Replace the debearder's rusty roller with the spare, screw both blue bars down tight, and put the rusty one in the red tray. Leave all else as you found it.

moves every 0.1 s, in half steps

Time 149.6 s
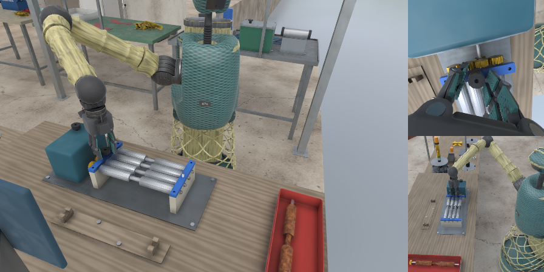C536 R418647432500600500568500573042e355564530

R501500501501394499500
R499500501501394499500e482536495
R501500499500396500500
R503498500500396500500e485530495
R503498500500396500500
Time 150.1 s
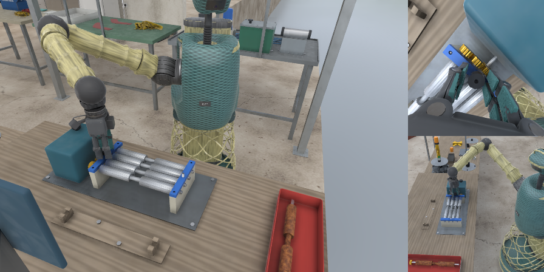C536 R419647432500600500476500597042e350573529

R500500500500396500500
R501500501500396500500e487528495
R501498501500396500500
R500500500501396499500
R501500499501396499500e492522494
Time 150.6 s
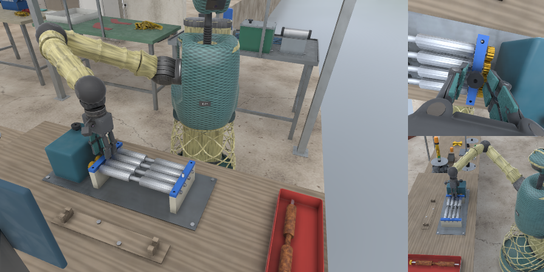C536 R418647432500600500406500534042e347580528

R503500500500396500500
R501500501500394500500
R501500501500396500500e493522495
R503498500500428500500
R500500500501470499500
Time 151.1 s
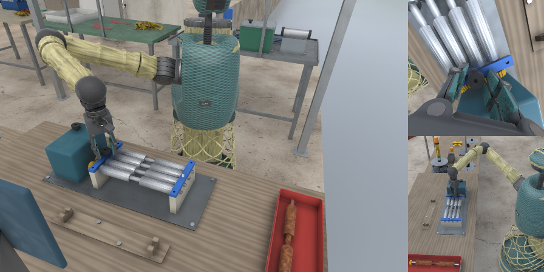C536 R419647432500600500415500448042e346585526

hold
R501500501500500500500
R501500501499500501460
R500498500500500500460
R501498499500500500460
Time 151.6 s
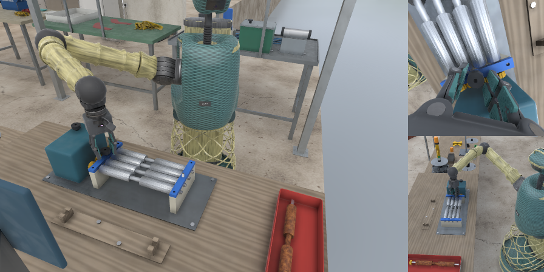C536 R418647432500600500416500445042e345585527

hold
hold
hold
hold
R500500500500500500490
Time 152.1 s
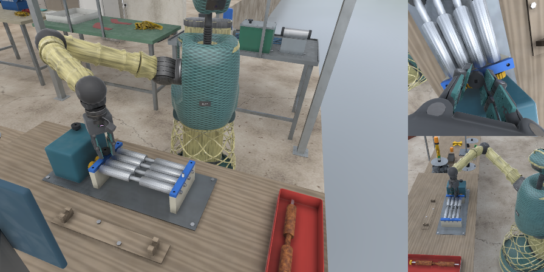C536 R419647432500600500416500445029e346585526

R500500500500502500490
R500500500500532500490
R500500500500574500500
R500500500500598500500e504484504
R500500500500604500500
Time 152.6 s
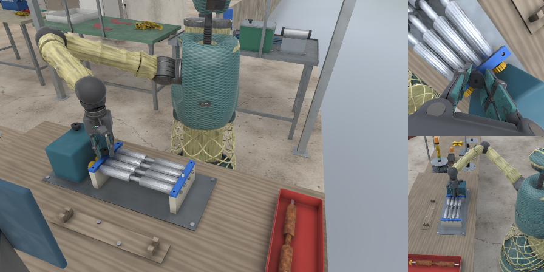C536 R419647432500600500401500488029e346583527

R500500500499604501500e507482505
R500500500499606501500
R500500500500606500500e508480503
R500500500501604501500
R500498500500604503500e511476503
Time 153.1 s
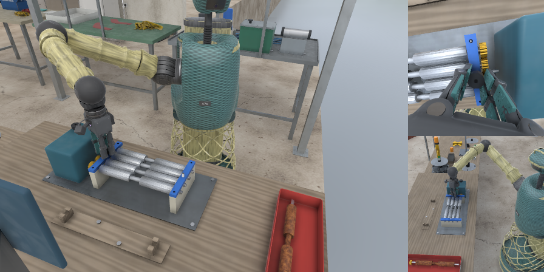C536 R419647432501600500435500576029e348577528

R500498500500604503500
R500498500501604501500
R500498500501606501500e514470503
R500498500501606501500
R500498500501604501500e520466504
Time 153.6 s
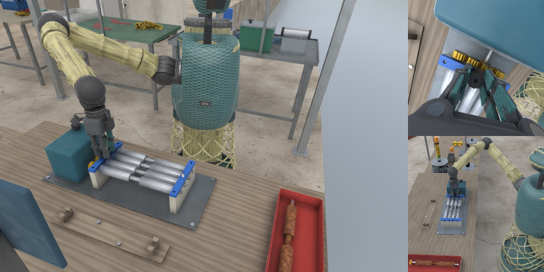C536 R419648432501600500528500596029e352570530

R501498499501604501500
R501498499501606501500e524464503
R500498497501606501500
R500498497501606501500e527460503
R500498497501608501500
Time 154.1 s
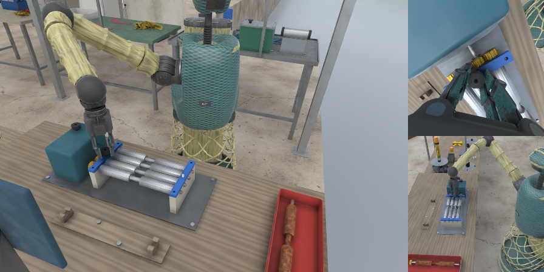C536 R419648432500600500596500529029e358560531

R500498497500610500500e537452505
R500498497499610501500e541450503
R500498497499610501500
R500498497499610501500e551446502
R500498497500610503500
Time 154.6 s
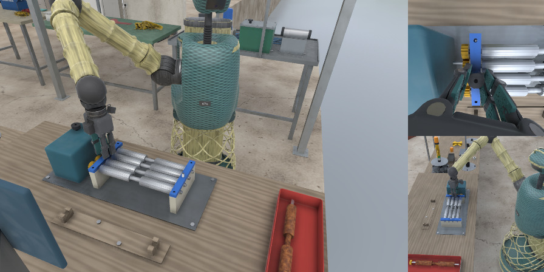C536 R419648433500600500574500433029e369546532

R500498497499610501500e562444500
R500498497499610501500
R497498497499610501500e577444498
R499498499500610503500
R500498497500610503500e587448494
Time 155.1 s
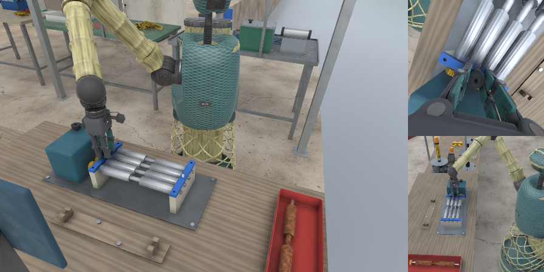C536 R419648433501600500480500402029e388531532

R500498497500610503500
R499496499499610501500e597454490
R500496497500610503500
R500496497500604503500e601464486
R500496497500568503500
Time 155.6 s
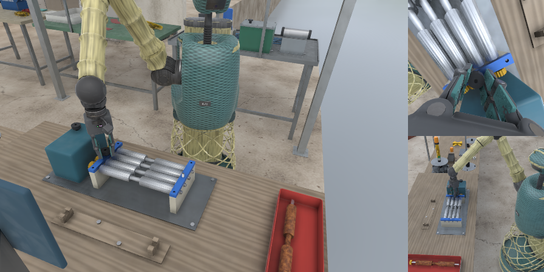C536 R419648432501600500406501466029e412520529

R499496499501526501500
hold
hold
R500496497499500501513
hold
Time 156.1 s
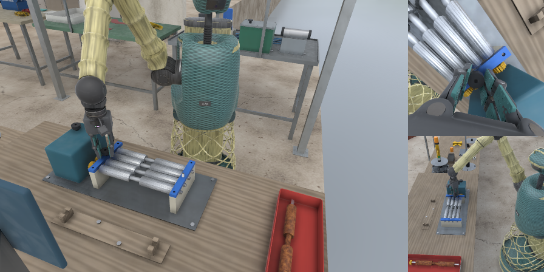C536 R419648432500600500403500478035e416519529

R500496500501498501500
R501500501
R501502501500478500500
R501500501500436500500e442518507
R500500500501404499500e410532511
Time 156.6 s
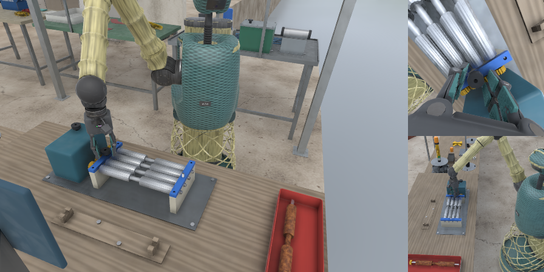C536 R419648432500600500410500457042e411521530

R499500499501392499500e402540511
R500500500500390500500e403544510
R501500501500390500500e409548507
R501500501500390500500e415552504
R500502500500392500500e419556503
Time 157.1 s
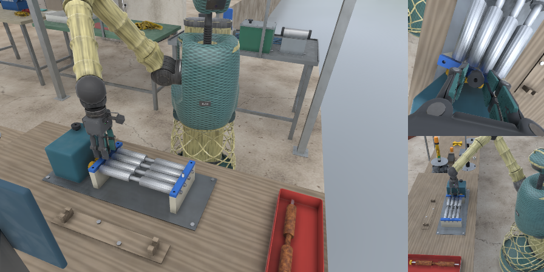C536 R419648432500600500491500400042e386533532

R500500500500392500500
R501500501500390500500e432556500
R503500500501390501500e435558497
R500502500503392500500
R500500500501392499500e451554496
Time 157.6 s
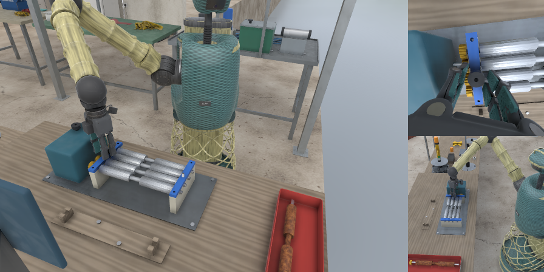C536 R418648432499600500581500441042e368548532

R503498500500390500500e452554498
R501500501500390500500
R500502500501390499500e465548494
R503500500501392499500
R503500500500394500500e471542494
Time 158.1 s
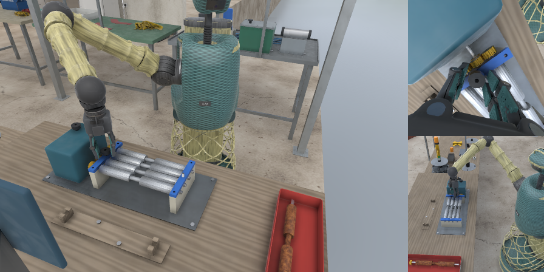C536 R418648432500600500592500539042e357561531

R503500500500394500500
R500500500500394500500e478538496
R500500500500396500500
R501500501500396500500e482534495
R503500500501396499500
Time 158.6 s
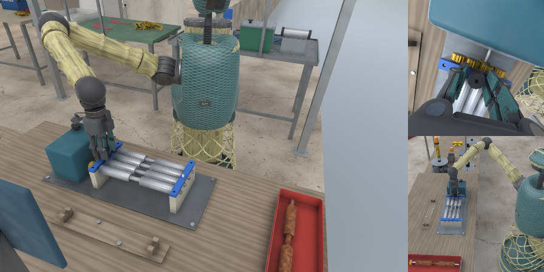C536 R418648432500600500517500598042e351571530

R501500501501396499500
R500500500500396500500e486528497
R501500501500396500500
R503500500500394500500e489528494
R501498499500394500500
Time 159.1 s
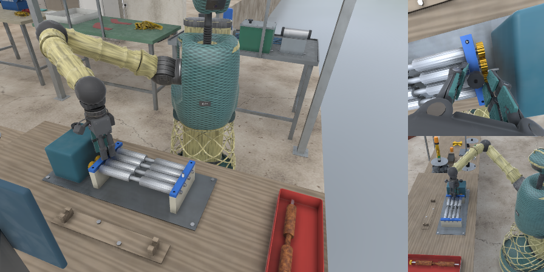C536 R419648432500600500427500569042e348578528

R500500500500396500500
R501500501501396499500e490522495
R501500501501396499500
R501500499500396500500
R503498500500396500500e493520495
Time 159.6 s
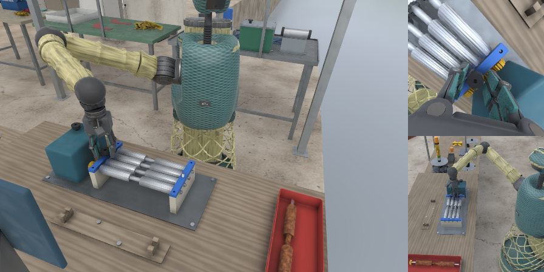C536 R418648432500600500403500478042e346583527

R501498501500422500500
R500500500500464500500
hold
hold
hold
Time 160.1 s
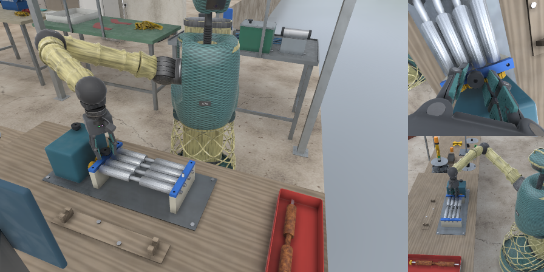C536 R418648432499600500416500445042e345586526

hold
R501500501500500500460
R501500501500500500460
R500500500500500500461
hold
R500500500500510500500
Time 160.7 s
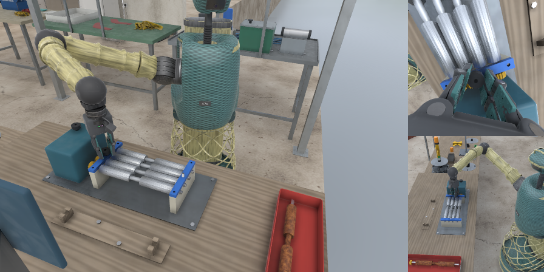C536 R419648432500600500417500445029e345586526

R500500500500548500500
R500500500500586500500e504488504
R500500500500602500500
R500500500500604500500
R500500500499604501500e507480505
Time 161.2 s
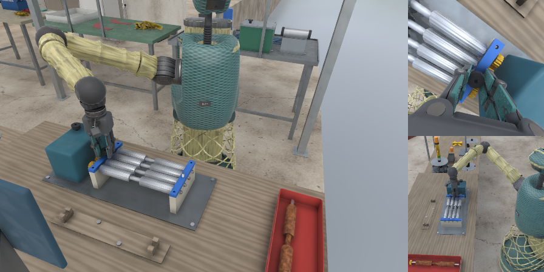C536 R419648432500600501401500515029e347582527

R500500500499604501500
R500500500500604500500e507482505
R500500500499604501500
R500500500499604501500e510476505
R500500500500604503500
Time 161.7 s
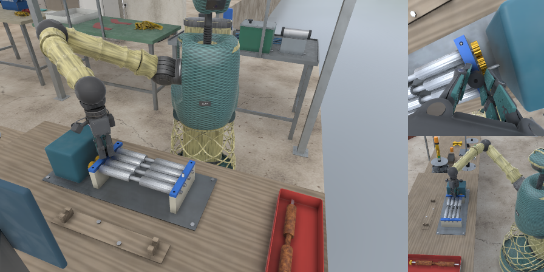C536 R419648432501600500457500590029e349576529

R500498500500604503500e514474503
R499498499500604503500
R499498499500604503500
R499498499500604503500e517468504
R499498499500604503500
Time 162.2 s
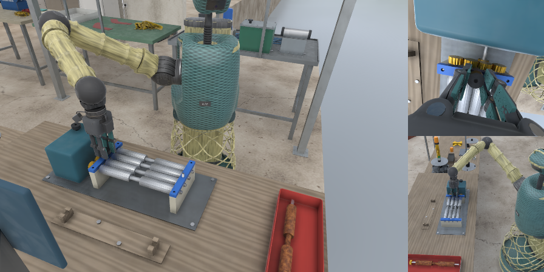C536 R419648432501600500551500586029e353569530

R499498499500606503500
R499498499500608503500e525460504
R499498499500610503500
R499498499500610503500e532454503
R499498499500608503500
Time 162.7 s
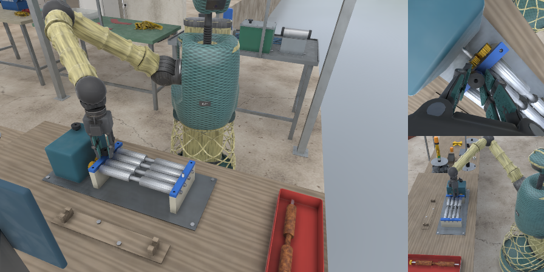C536 R419648432501600500600499502029e359558531

R499498499501608501500e542448502
R499498499501610501500
R499498499500610503500e552446501
R499498499500608503500
R499498499500608503500e564442499
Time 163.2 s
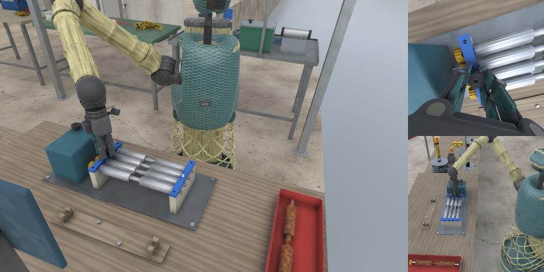C536 R419648432501600500554499416029e371544532

R499498499500610503500
R499498499501610501500e575442496
R500498497501608501500e580446495
R500498497501608501500e585448493
R500498497501610501500e591450490
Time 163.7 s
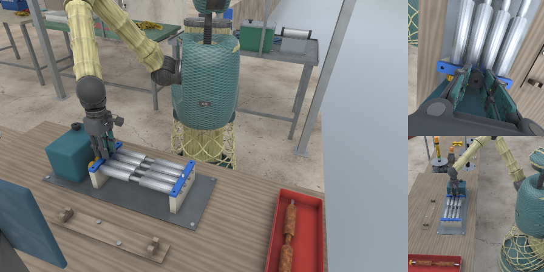C536 R419648433501600500456500410029e391530532

R500498497501610501500e595454489
R500496497501608501500e600458488
R500496497501588501500
R500496497501546501500
hold
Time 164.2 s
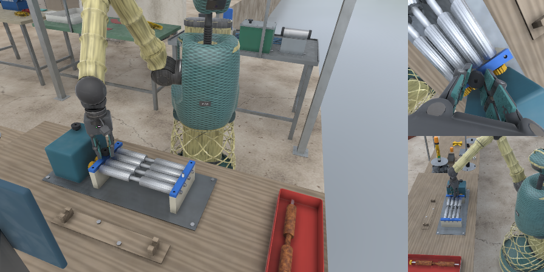C536 R419648433501600500404501471029e412521529

hold
R500496497499500501513
hold
hold
R501500501501498501500
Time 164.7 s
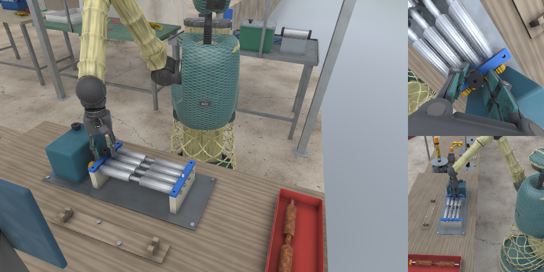C536 R418648432500600500404500472042e412520529

R501500501501494501500e489504499
R501500499500458500500e454516506
R500500500500416500500
R499500501501396499500e407538511
R500500500501392499500e400546509
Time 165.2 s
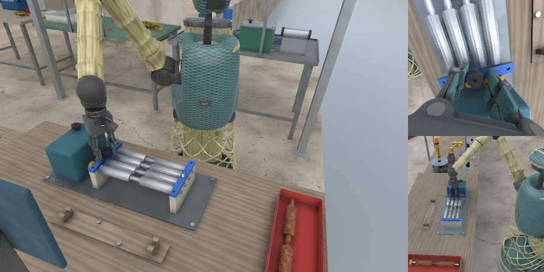C536 R419648432500600500431500428042e399526531

R500502500500390500500e406550507
R500502500500390500500e415552504
R501500501500392500500e422554503
R501500501500394500500e429556502
R501500501501392501500e435558500
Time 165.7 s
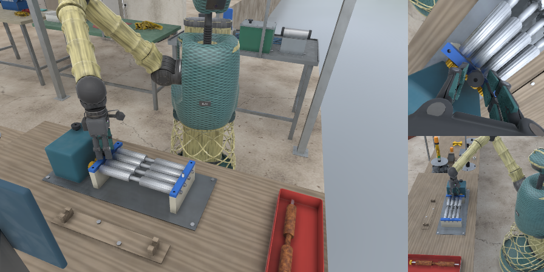C536 R418648432500600499526500404042e376540532

R500500500503392500500
R501500499501392499500e445554496
R503500500501392499500
R501500501500392500500e456552497
R501500501500390500500
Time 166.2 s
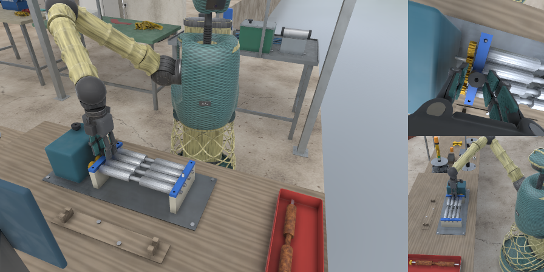C536 R419648432500600500596500472042e362554531

R500500500500390500500e463548495
R503500500500392500500
R503500500501392499500e472544493
R501500501501392499500
R500500500500394500500e476538495
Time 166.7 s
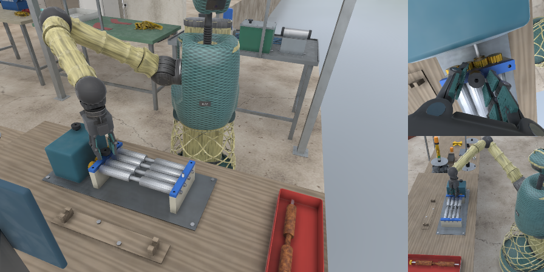C536 R418648432500600500573500568042e354566530

R503500500500396500500
R503500500500396500500e483532494
R501500501500396500500
R499500501500396500500e486530497
R500500500500396500500
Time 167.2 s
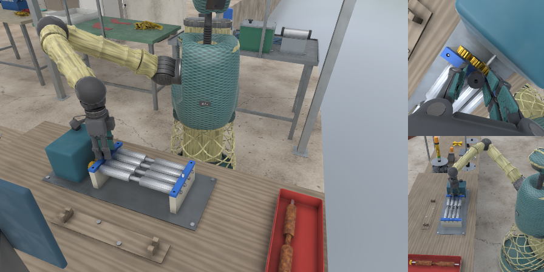C536 R418648432500600500484500599042e350575529

R503500500501396499500e489526494
R503498500500396500500
R500500500500396500500e490524495
R501500501500396500500
R503500500501398499500e492524494
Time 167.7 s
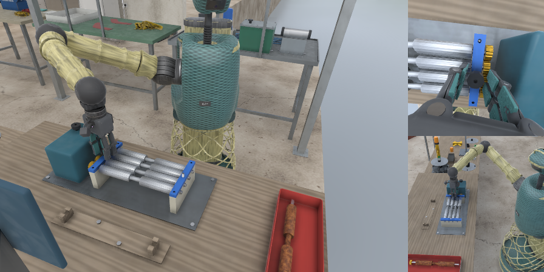C536 R418648432500600500409500542042e347581528

R503498500500396500500
R500500500500396500500
R500500500500396500500e493520495
R501500501501410499500
R501500501500448500500
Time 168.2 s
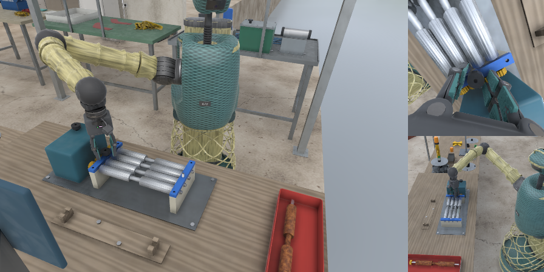C536 R418648432500600501413500451042e345586526

hold
R503498500500498500500
R501500499
hold
R500500500500502500460
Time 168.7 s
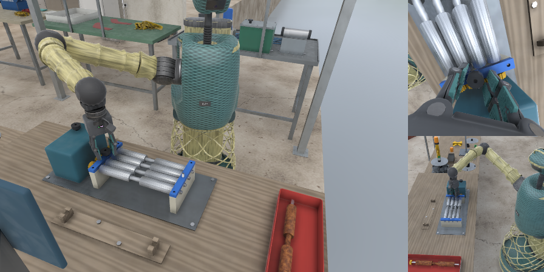C536 R418648432500600500417500445042e345586526

R501498501500500500460
R503498500500500500464
hold
R501498499500514500500
R500498500500552500500
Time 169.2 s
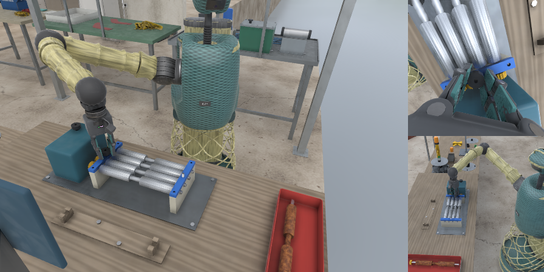C536 R419648432500600500414500448030e345586526

R500498500500588500500e503490503
R500498500500604500500
R500498500499606501500
R501498499499606501500e508480503
R501498499499606501500
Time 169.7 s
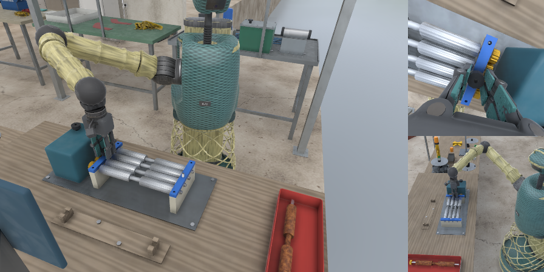C536 R419648432501600500407501536030e347582527

R500498500500606503500
R499498499500606503500e510476505
R499498499500606503500
R499498499501606501500e513474502
R499498499501606501500
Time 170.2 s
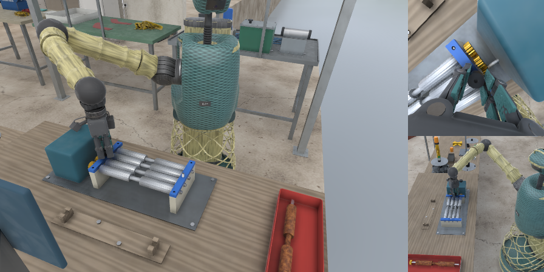C536 R419648432501600500480501598030e349576529

R499498499501606501500e515470502
R499498499501604501500
R499498499501604501500e520468501
R499498499501606501500
R499498499501606501500e524462503
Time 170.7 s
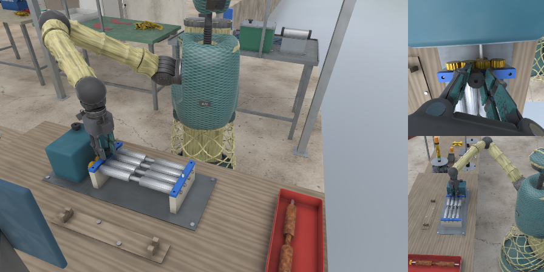C536 R419648432501600499571500571030e353567530

R499498499501606501500
R499498499501606501500e528460501
R499498499501604501500
R499498499501604501500e532456503
R499498499500606500500
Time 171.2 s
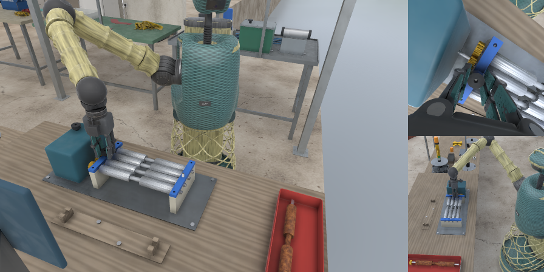C536 R419649432500600499598500480030e361556531

R499498499500606500500e541452503
R499498499500606500500
R499498499500606500500e548448502
R499496499500606500500e552450501
R499496499500604500500e559448500
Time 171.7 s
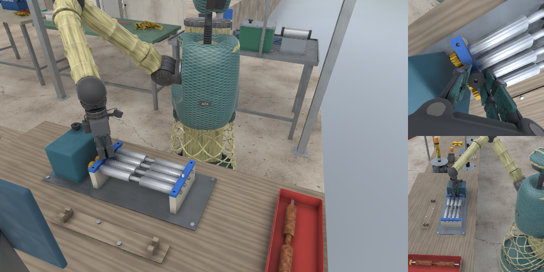C536 R419649432500600500536500407030e373543532

R499496499499604501500e567446499
R499496499499606501500e572446499
R500496497500606503500e581446497
R500496497500608503500
R500496497500610503500e595448492
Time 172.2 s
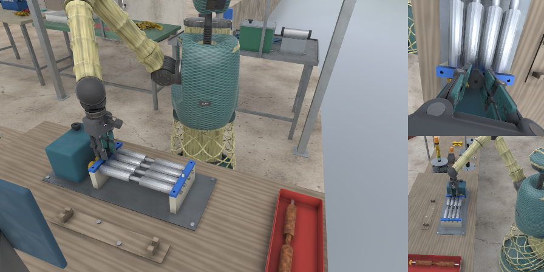C536 R419649433501600500444501417030e392529531

R500496497500598503500
R500496497499562501500
hold
hold
R500496497499512501515
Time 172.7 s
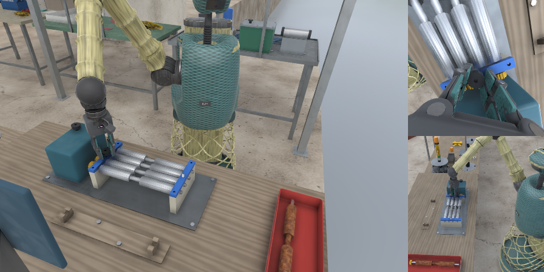C536 R419649433500600500414501448030e403524530

hold
hold
hold
hold
hold
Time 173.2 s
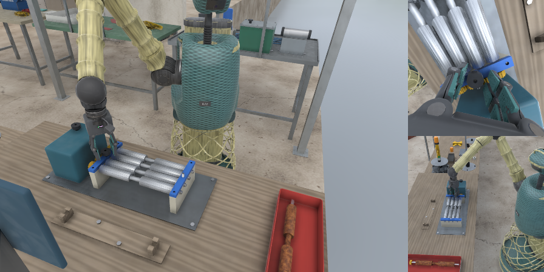C536 R419648432500600500413500451045e404524530

hold
hold
R501500501
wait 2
R501478501e512490508
R500454503500496500503e532478520
R487428512500474500500e526472541
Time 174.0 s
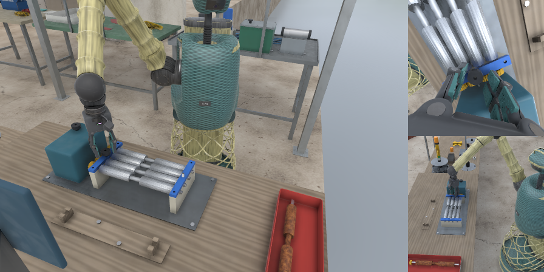C536 R418644432500600500414500450046e407521533

R468418524501448501505e480484561
R447430537500422500500e419508574
R437454544501408499504e388530573
R452476533503428500500e411532551
R474490519501458501500e449524527
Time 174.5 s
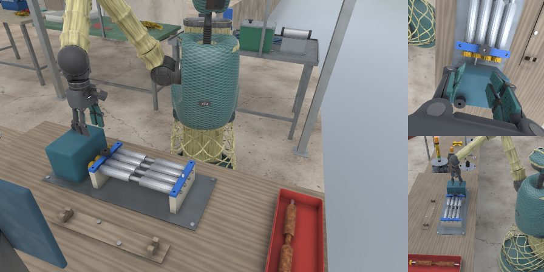C536 R406628441501600500461500408055e390524550

R488494511501472501500e465518515
R487494512501474501500e454526515
R481496515501474499500e418552517
R481498512501476499500e399572516
R483496510500476500500e410572514
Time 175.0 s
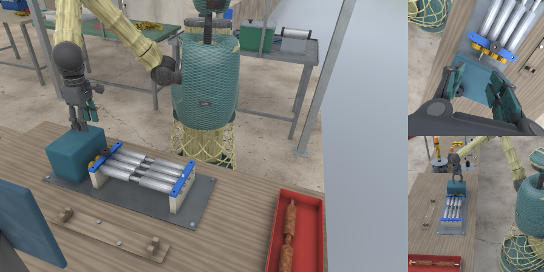C536 R402627444500600500486500401055e372535555

R485496511501474501504e429562511
R481494517501464501500e424574515
R469496523500450500500e410596520
R460498528501440499500e410606523
R457498531501434499500e420606522
